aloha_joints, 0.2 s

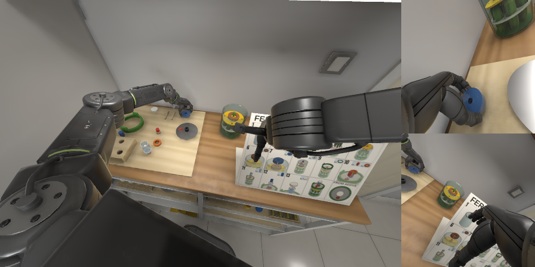R joints 135 23 -116 133 -100 68 -70, 402 -29 1106, 0 0 -100, 100 0 0, 81, tips 13 -10 103, 18 89 104, 3 90 105, -11 90 102, -24 88 86. L joints 78 48 -98 53 117 -39 -38, 651 364 893, 0 0 -100, -87 50 0, 48, tips 13 -7 105, 20 -68 105, 5 -67 105, -8 -34 49, -18 -33 44. Torso joints 755. Base. Head 24 49. Camera 126 33 1422, 59 26 -76, 41 -91 0
[1.356, 0.836, -1.711, 0.933, 2.034, -0.678, -0.667, 0.59, 0.013, -0.007, 0.105, 0.020, -0.068, 0.105, 0.005, -0.067, 0.105, -0.008, -0.034, 0.049, -0.018, -0.033, 0.044, 2.359, 0.393, -2.029, 2.315, -1.752, 1.187, -1.215, 1.00, 0.013, -0.010, 0.103, 0.018, 0.089, 0.104, 0.003, 0.090, 0.105, -0.011, 0.090, 0.102, -0.024, 0.088, 0.086, 0.755, 0.000, 0.000, 0.000, 0.419, 0.860]

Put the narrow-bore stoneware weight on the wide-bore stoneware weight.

[1.515, 0.878, -1.810, 1.088, 1.964, -0.700, -0.488, 0.40, 0.014, -0.028, 0.102, 0.019, -0.058, 0.104, 0.006, -0.056, 0.103, -0.008, -0.035, 0.047, -0.018, -0.034, 0.043, 2.358, 0.394, -2.030, 2.317, -1.755, 1.186, -1.212, 1.00, 0.013, -0.010, 0.103, 0.018, 0.089, 0.104, 0.003, 0.090, 0.105, -0.011, 0.090, 0.102, -0.024, 0.088, 0.086, 0.756, 0.000, 0.000, 0.000, 0.420, 0.860]
